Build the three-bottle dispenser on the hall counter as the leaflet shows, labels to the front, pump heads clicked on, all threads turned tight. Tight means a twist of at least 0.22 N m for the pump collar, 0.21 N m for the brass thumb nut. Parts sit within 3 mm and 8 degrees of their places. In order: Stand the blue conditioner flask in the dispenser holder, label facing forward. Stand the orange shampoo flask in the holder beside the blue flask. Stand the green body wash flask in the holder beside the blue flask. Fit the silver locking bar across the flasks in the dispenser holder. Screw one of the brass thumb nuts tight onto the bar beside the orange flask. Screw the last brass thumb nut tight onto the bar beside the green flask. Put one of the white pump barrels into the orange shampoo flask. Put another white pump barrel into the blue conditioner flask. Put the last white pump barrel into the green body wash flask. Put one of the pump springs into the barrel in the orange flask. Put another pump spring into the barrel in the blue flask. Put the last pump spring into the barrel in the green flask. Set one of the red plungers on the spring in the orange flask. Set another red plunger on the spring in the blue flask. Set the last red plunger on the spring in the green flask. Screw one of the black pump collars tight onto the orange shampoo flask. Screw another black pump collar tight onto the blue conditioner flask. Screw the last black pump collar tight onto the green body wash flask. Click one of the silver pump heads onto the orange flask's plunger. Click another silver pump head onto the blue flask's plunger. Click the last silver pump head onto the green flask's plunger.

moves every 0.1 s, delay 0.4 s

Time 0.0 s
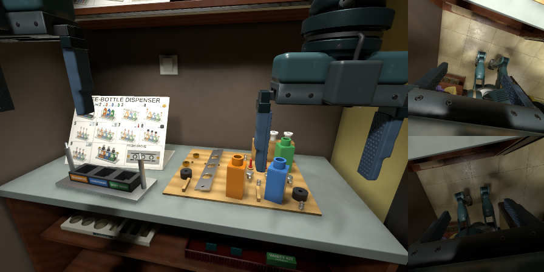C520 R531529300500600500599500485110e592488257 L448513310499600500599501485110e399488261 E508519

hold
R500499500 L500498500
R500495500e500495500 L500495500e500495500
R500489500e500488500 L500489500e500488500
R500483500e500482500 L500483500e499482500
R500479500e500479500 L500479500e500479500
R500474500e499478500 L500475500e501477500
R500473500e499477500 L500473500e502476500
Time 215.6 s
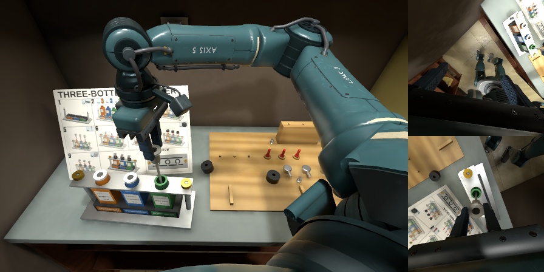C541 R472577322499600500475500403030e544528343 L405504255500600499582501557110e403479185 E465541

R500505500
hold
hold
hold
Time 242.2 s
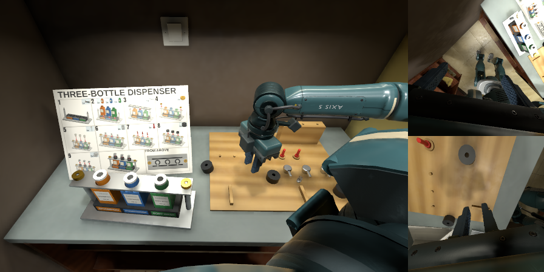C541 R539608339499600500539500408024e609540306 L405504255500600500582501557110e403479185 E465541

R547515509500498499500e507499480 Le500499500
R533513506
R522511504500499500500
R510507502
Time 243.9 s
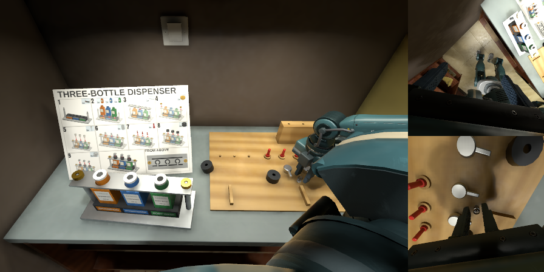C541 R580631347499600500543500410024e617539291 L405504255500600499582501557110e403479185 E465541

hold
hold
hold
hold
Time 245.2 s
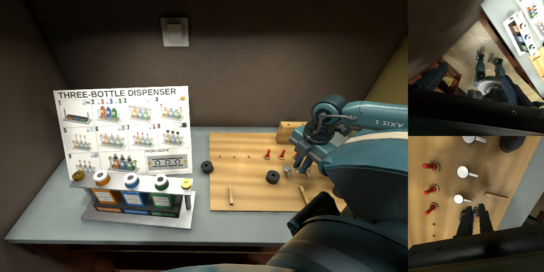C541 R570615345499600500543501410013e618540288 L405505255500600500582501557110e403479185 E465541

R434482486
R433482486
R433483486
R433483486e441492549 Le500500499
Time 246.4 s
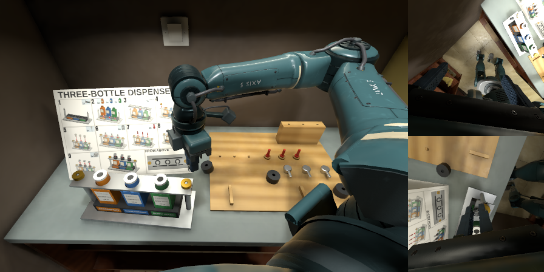C541 R486592326500600500544500410013e560535342 L405504255499600499582501557110e404479185 E465541

hold
hold
hold
hold
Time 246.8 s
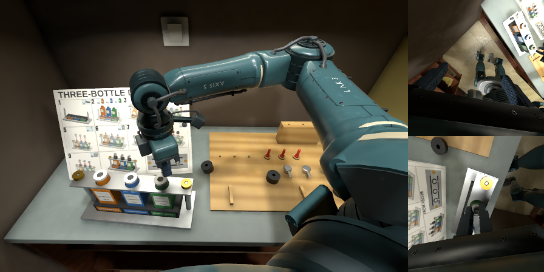C541 R475594323499600500544500410013e548536343 L405504255500600499582501557110e403479185 E465541

R499501500
R497502499
R495502498
R495503498
R496504499
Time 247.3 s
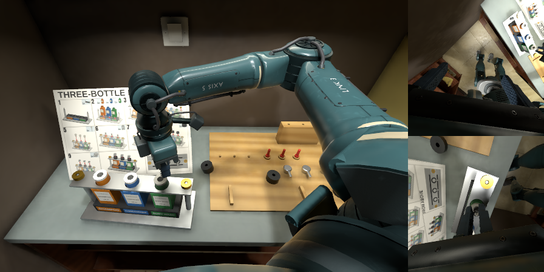C541 R475594323499600500544501410013e548536343 L405504255500600499582501557110e403479185 E465541

R498504499
R499503500
R500503500
hold
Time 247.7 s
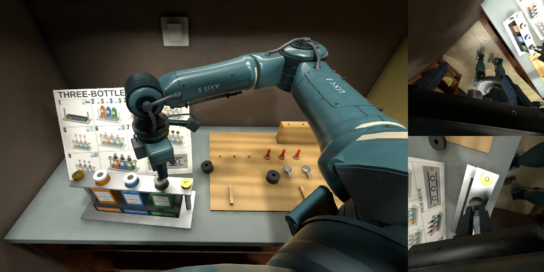C541 R473595323499600500544500410013e546536343 L405504255500600499582501557110e403479185 E465541

R500502500
R500502500
R500503500
R500503500
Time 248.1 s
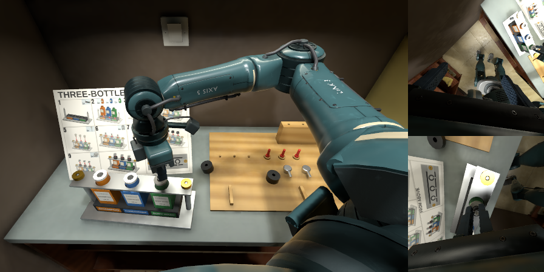C541 R472596323499600500544501410013e546537343 L405504255500600499582501557110e403479185 E465541

R500503500
R500504500
R500504500
hold
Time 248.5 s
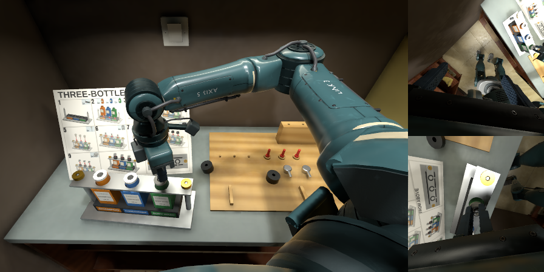C541 R472597323499600500544501410013e546537343 L405504255500600499582501557110e403479185 E465541

hold
hold
R500500500500500500510
R500500500500500500507
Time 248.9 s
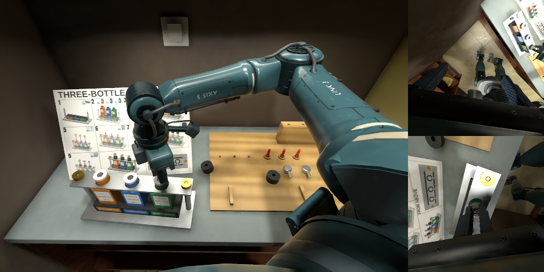C541 R472599323499600500544501410013e546538343 L405504255500600499582501557110e403479185 E465541

hold
hold
hold
hold
R509492505
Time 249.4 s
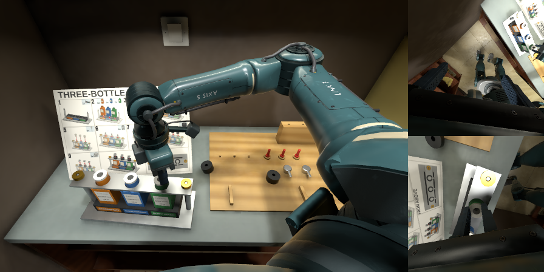C541 R472599323499600500544501410020e546538344 L405504255500600499582501557110e403479185 E465541

R521486512
R538490522
R551500529e558499490
R557509533e562502484 Le500500500
R557514533e558505480
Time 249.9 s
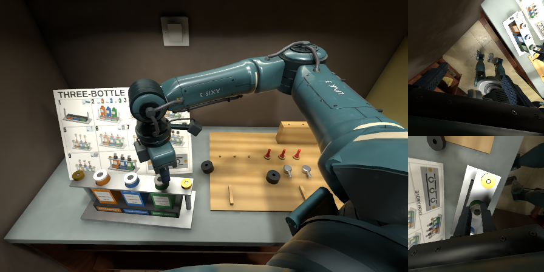C541 R475597324499600500544501410020e547538343 L405504255500600499582501557110e404479185 E465541

R558517533e554509475
R557516534e549505474
R558519533500500499500
R558518533
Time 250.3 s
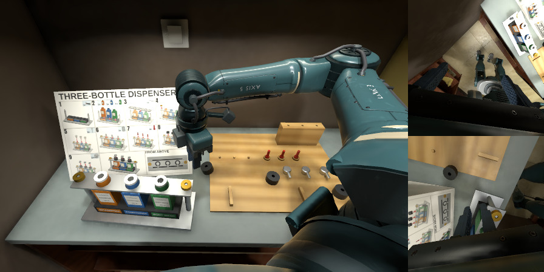C541 R498599338499600500544501410020e574538337 L405505255500600499582501557110e403479185 E465541

R558519533
R556519533
R556519533
R554518531
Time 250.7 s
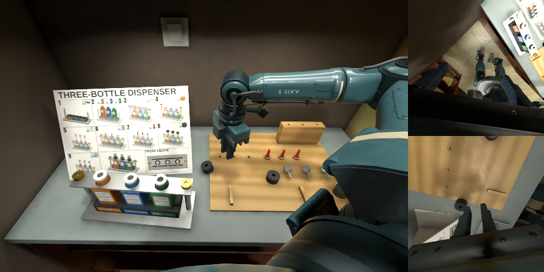C541 R522606352499600500544501410020e593540326 L405505255500600500582501557110e403479185 E465541

R548516528500500499500
R541514524
R529513518
R519511511500500500500
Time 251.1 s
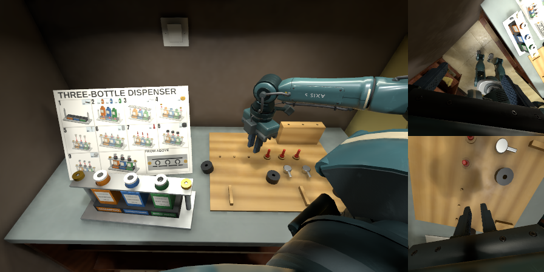C541 R545614366499600500543501410020e602541317 L405505255500600500582501557110e403479185 E465541

R509507505
hold
R500500500
hold
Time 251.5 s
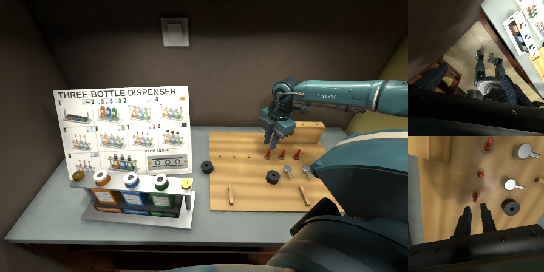C541 R558619373499600500543500410020e603541316 L405505255500600500582501557110e403479185 E465541

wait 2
R499511499
R498522498
R499526499
R500520500
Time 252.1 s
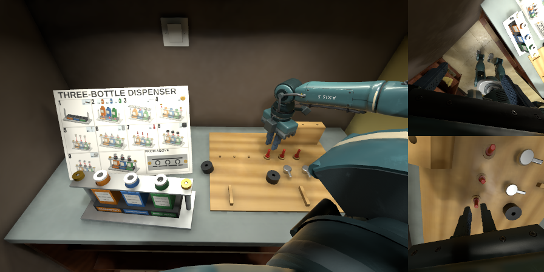C541 R559620374499600500543500410020e603542316 L405505255500600499582501557110e403479185 E465541

R500512500
hold
hold
R500500500500500500487
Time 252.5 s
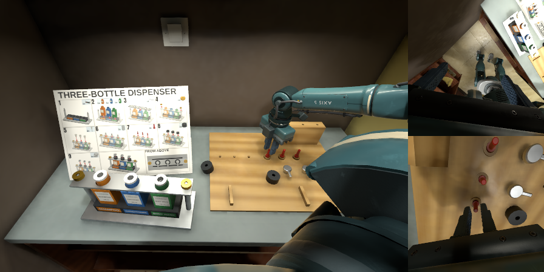C541 R559628374499600500543500410020e601543318 L405505255500600499582501557110e403479185 E465541

hold
hold
hold
hold
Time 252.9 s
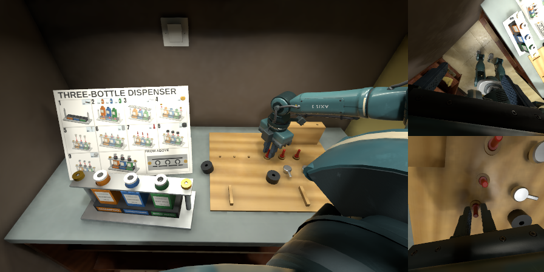C541 R559630373499600500543500410020e600543318 L405505255500600499582501557110e403479185 E465541

hold
R495487498
R487475495
R469470489
R453474483
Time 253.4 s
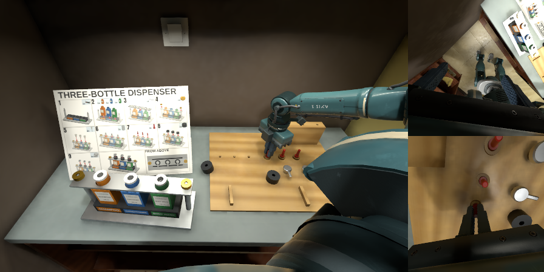C541 R559630374499600500543500410008e600543318 L405505255500600499582501557110e403479185 E465541

R443478480e486498516
R441481479500500500500e480497521
R440481479
R441481478
